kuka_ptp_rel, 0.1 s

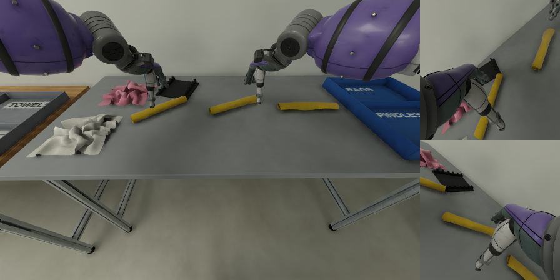R joints 136 38 -104 82 75 -52 43, 684 -154 978, 9 2 -100, 98 18 9, 96, tips 15 -12 123, 21 106 124, 4 107 125, -13 107 122. L joints 147 41 -121 89 80 -43 46, 662 175 978, 9 -2 -100, -98 18 -9, 96, tips 16 12 123, 21 -106 124, 4 -106 126, -12 -107 121. Torso joints 358. Base. Head 0 46. Camera 187 -1 1238, 70 0 -72, 0 -100 0

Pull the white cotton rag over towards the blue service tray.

R: PTP_REL {A1 0.01, A2 -0.10, A3 -0.01, A4 -0.04, A5 -0.02, A6 -0.04, A7 0.05}
L: PTP_REL {A1 -0.03, A2 0.07, A3 0.00, A4 -0.04, A5 0.05, A6 0.05, A7 -0.11}
SET_base({forward 2.1, left 17.6, turn_left 0.03})
